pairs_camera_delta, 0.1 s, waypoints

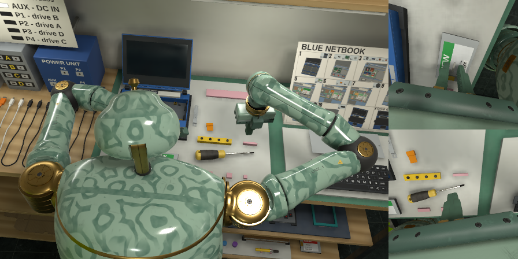R 174 3 1090, -4 55 84, 100 -5 8, 0. L -118 94 1122, -2 59 81, -9 80 -59, 18. Base. Camera 1842, 3 -60 -80

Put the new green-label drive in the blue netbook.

R: position x=-1 y=+0 z=+0 | L: position x=-1 y=+2 z=+3 rotation rx=-0.3 ry=-0.1 rz=-0.4 | base forward=+0 left=+0 turn_left=+0.0
